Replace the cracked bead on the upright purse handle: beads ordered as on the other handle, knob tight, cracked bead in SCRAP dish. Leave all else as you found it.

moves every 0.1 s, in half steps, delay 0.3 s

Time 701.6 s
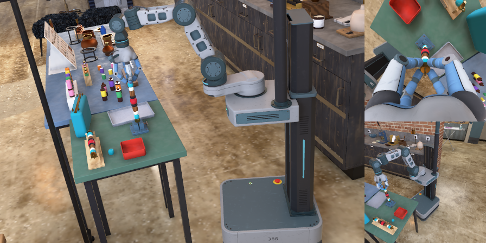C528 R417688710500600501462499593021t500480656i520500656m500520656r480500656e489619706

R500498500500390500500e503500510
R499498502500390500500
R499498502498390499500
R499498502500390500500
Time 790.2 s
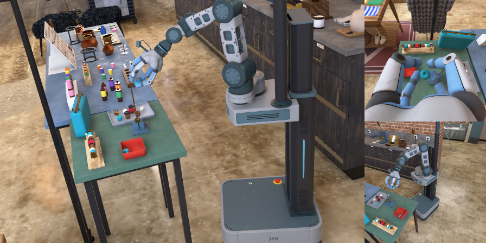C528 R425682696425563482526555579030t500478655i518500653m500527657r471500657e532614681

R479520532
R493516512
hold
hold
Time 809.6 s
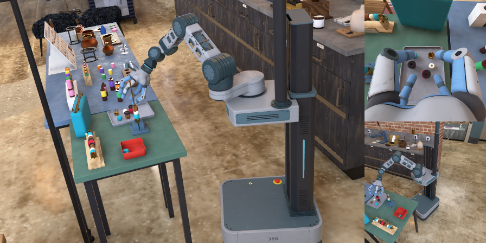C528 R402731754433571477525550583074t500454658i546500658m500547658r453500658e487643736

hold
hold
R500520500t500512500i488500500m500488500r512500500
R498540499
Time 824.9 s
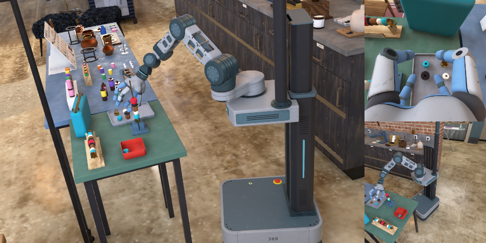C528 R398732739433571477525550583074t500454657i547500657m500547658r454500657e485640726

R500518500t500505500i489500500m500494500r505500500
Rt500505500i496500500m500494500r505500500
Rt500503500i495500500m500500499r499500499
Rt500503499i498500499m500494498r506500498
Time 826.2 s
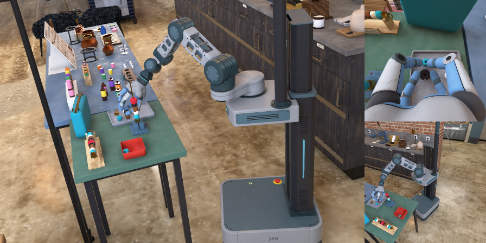C528 R397737739434571478525550583031t500479654i519500653m500529658r470500657e483644728

R514390470500504500500
R515392468500504500500
R516392467500504500500
R517392465500504500500
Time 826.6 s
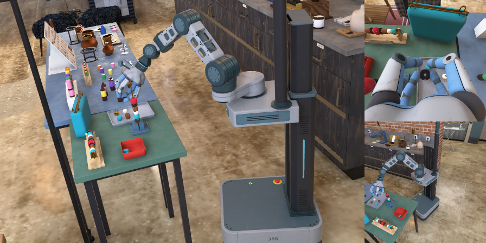C528 R400713735433571479527550583031t500479654i518500653m500529658r470500657e493631717

R519394464500504500500
R522400456
R531412445498504499500
R542444431
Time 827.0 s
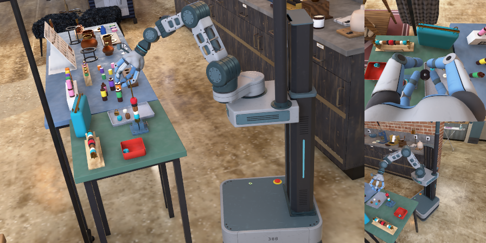C528 R403693728432571481529550582031t500479654i518500653m500529658r470500657e500623708

R548478423500504500500
R537508440
R522522466
R507520488
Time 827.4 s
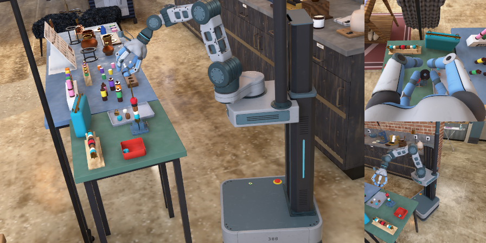C528 R411678716432571483531550581031t500479654i518500653m500529658r470500657e512617696

hold
R501500498
hold
hold
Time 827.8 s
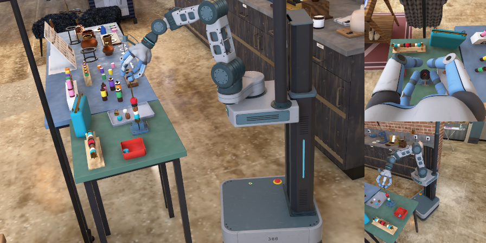C528 R415681709431571483532550581031t500479654i518500653m500529658r470500657e518616689

R499506502
R497514500
R497520500
R500524500
R502540501
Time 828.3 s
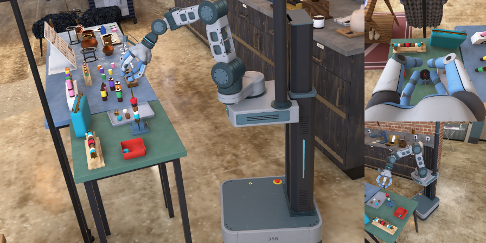C528 R415682709432571483532550581031t500479654i518500653m500529658r470500657e518616690

R500558500
R500574500
R500578500
R500562500
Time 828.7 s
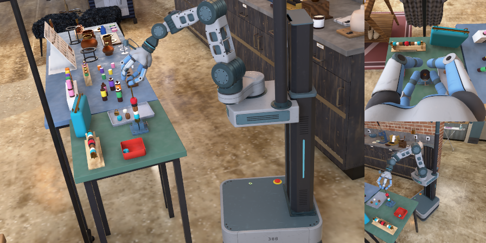C528 R414688709432571483532550581031t500479654i518500653m500529658r470500657e517617691

R500540500
R502520501
hold
R500500500
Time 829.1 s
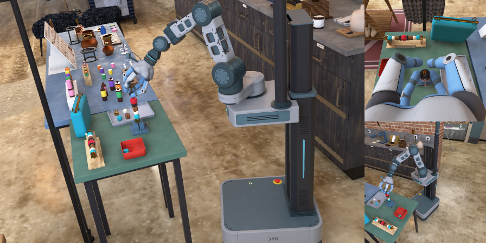C528 R414704709432571483532550581031t500479654i518500653m500529658r469500657e511619695

hold
hold
R502500501
R502502501t500496501i505500501m500492496r508500497
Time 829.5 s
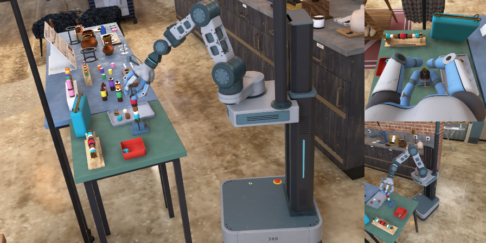C528 R414705709432571483532550581031t500479654i518500653m500529658r470500657e511619695

Rt500486502i515500503m500504499r497500499
R504502501t500480503i523500504m500512500r489500500
R515498504t500482502i520500503m500514500r487500500
R532494508m500513500r487500500
R558492513500498500500m500506500r494500500
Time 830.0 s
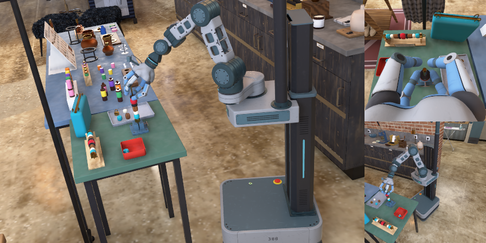C528 R414705709431571483532550581041t500471656i526500655m500531657r468500657e511619695

R578496524500494500500m500501500r499500500e544494496
R569510548500490500500
R545526569500488500500
R501544582498488499500
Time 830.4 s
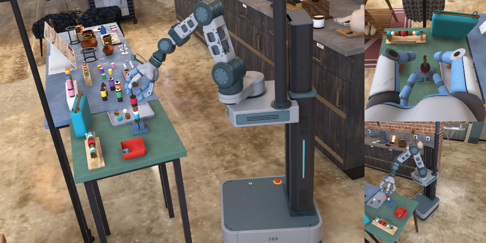C528 R421704711432571483531550581068t500457657i542500657m500544657r456500657e515618694

R467552583498490499500
R444558570500490500500
R430562556500490500500
R420562539500490500500
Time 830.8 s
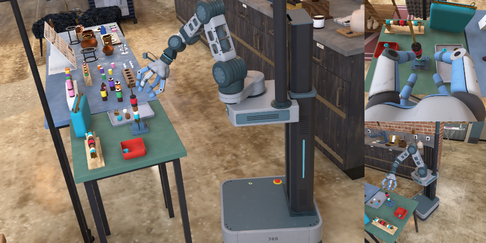C528 R431709723433571478525550583067t500457657i542500657m500543657r457500657e514620703

R415562530500490500500
R414562524502492501500
R418560519500492503500e434568545
R437550509e452560525
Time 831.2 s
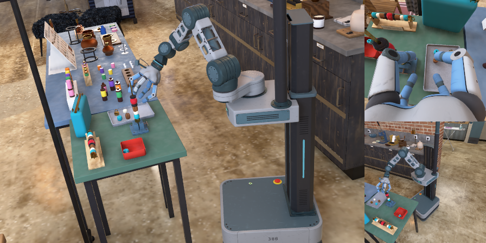C528 R417722736435571472519550585067t500457657i542500657m500543657r457500657e498630722

R460540499e469540514
R482522496502500501500
hold
hold
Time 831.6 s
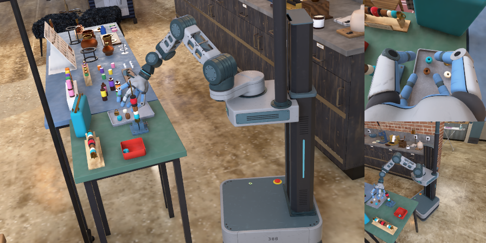C528 R401734740437571468513550585067t500457657i542500657m500543657r457500657e484644732

hold
hold
hold
R498520499t500506500i495500500m500494500r505500500
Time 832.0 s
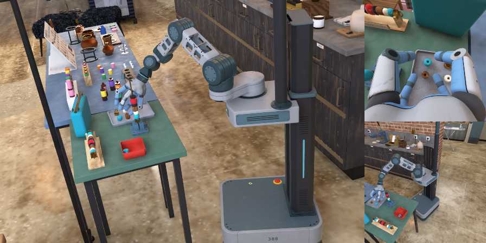C528 R398737739437571468513550586067t500457657i542500657m500543657r457500657e482646733

R497540500t500512500i489500500m500488500r511500500
R497544500t500512500i489500500m500488500r511500500
R500534500t500512500i489500500m500488500r511500500
R501518498t500505500i490500500m500493500r511500500
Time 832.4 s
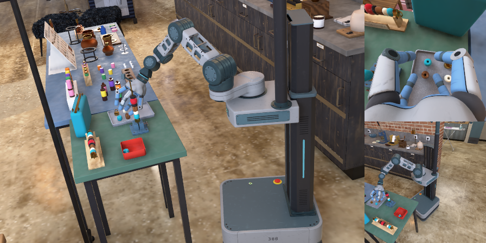C528 R398740739437571468513550586062t500459657i541500657m500541657r459500657e481648734

R500506500t500505500i496500500m500495500r504500500
Rt500504500i496500500m500500499r499500500
Rt500502499i498500499m500496498r503500498
Rt500504498i494500497m500491497r509500497
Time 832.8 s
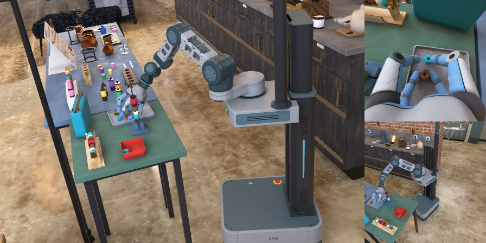C528 R398746739437571468513550586038t500472658i528500657m500529658r471500658e480651735

R500500500t500506497i490500495m500487495r514500495
Ri491500496
R500496500
R500478500i498500499
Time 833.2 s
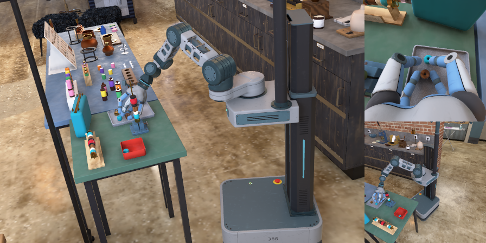C528 R398746739437571468513550586033t500475657i525500656m500528657r471500657e480651735

R500454500
R502426497500502500500
R505408491500504500500
R509398482500506500500
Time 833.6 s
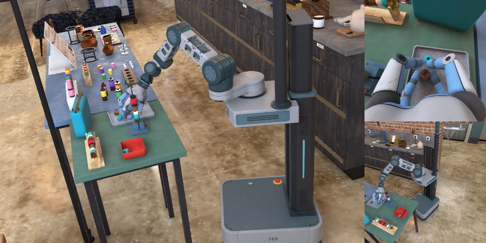C528 R398744739437571468513550586027t500481654i517500653m500527657r472500657e480650734

R513396477500508500500
R514398476500508500500
R516398474498508499500
R513398474498508499500
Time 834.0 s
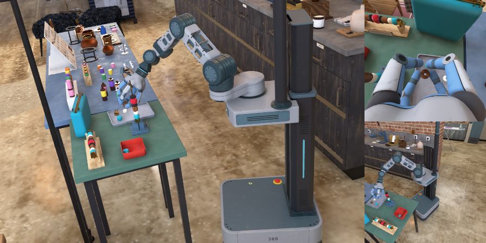C528 R399726737436571470515550585027t500481654i517500652m500527657r472500657e486638727

R513398474500508500500
R514400473500508500500
R516402470500508500500
R525412456500510500500
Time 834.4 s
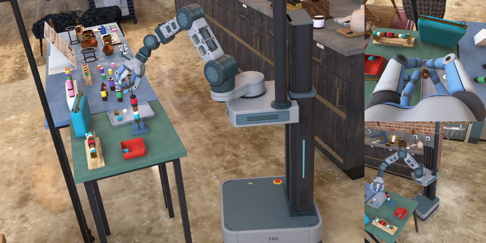C528 R402704732434571474521550584027t500481654i517500652m500527657r472500657e496626716

R535428441500510500500
R543454427500508500500
R541478426498508499500
R531502445498506499500
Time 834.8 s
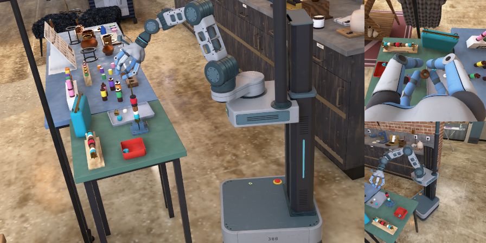C528 R406684725432571479527550582027t500481654i517500652m500527657r472500657e506619704

R516518470
R506518489
hold
hold
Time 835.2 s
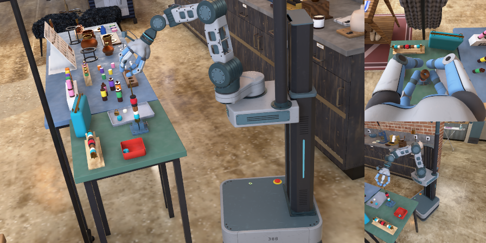C528 R414678711431570483531550580027t500481654i517500652m500527657r472500657e518616690

hold
hold
R498506499
R497512500
R497518500
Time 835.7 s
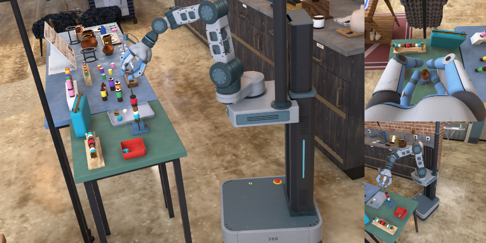C528 R415680709431571483532550580027t500481654i517500652m500527657r472500657e519616689

R499522502
R500532500
R500548500
R500562500
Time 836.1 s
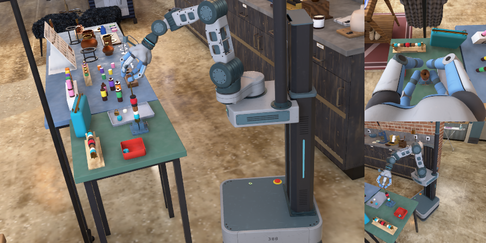C528 R415684709431571483532550580027t500481654i517500652m500527657r472500657e518616690

R500568500
R502556501
R502538501
R500518500
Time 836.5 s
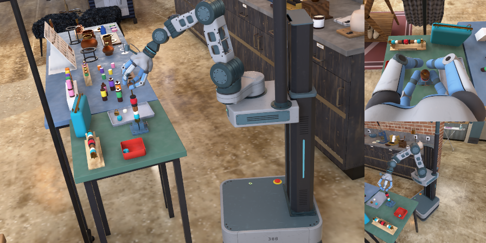C528 R415694709431571483532550580027t500481654i517500652m500527657r472500657e515617692

hold
hold
hold
R502500501t500498500i502500501m500491496r509500496
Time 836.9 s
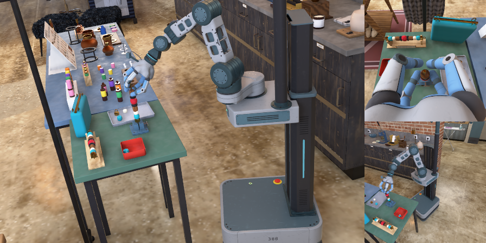C528 R415701709431571483532550580027t500481654i517500652m500527657r472500657e512618694

R504502501t500490502i511500504m500501499r500500499
R506500502t500481503i521500505m500511501r490500500
R513498503t500480503i523500504m500514501r487500501
R534492509m500515501r486500501
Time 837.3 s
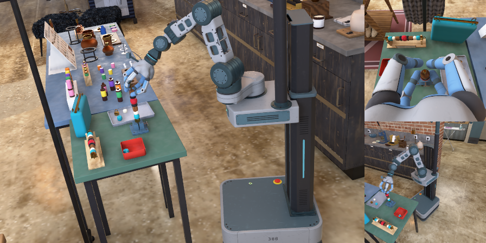C528 R415701709431571483532550580030t500478655i519500653m500527657r472500657e512618694

R559490516m500508500r492500500
R577498528m500503500r497500500
R579512539501498498500
R544530560501496498500
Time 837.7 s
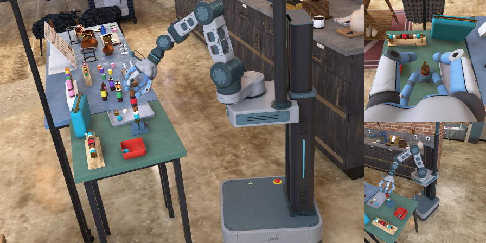C528 R420700711431571483532550580062t500459658i540500657m500541658r460500658e515617693

R502544578500494500500
R468554585
R454554581498496499500
R444552570
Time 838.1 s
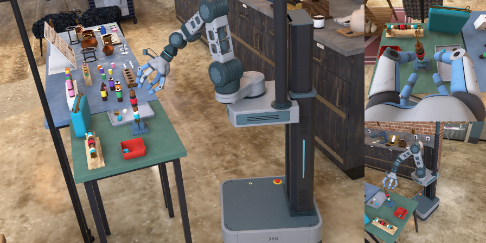C528 R432704720431571483530550581065t500458658i542500657m500542657r458500657e519616694

R436552564500498500500
R428552558502498501500
R425552555502498501500e438554565
R424552554502498501500
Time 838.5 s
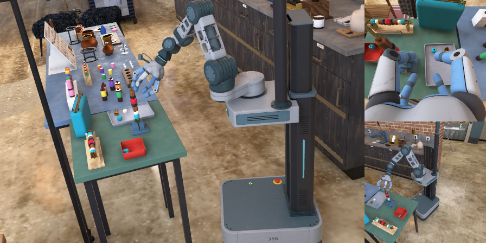C528 R422715737432571480528550582065t500458658i542500657m500542657r458500657e505622714

R425550553502498501500
R425550553500498500500
R430550546
R446544529
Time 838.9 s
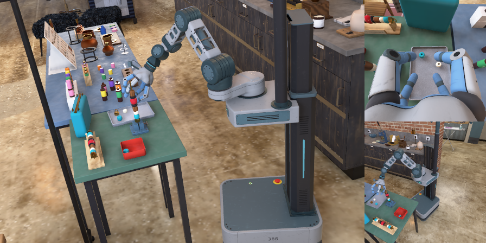C528 R404728750433571478526550583065t500458658i542500657m500542657r458500657e488636733

R464534513
R483518502
R493506499502500501500
hold
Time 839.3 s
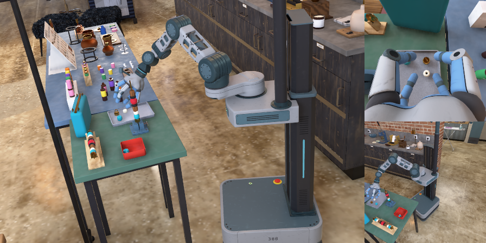C528 R393736757434571477526550583065t500458658i542500657m500542657r458500657e480644741

hold
hold
R504520501t500513500i488500500m500488500r512500500
R506538502
R503542502t500513500i488500500m500488500r512500500
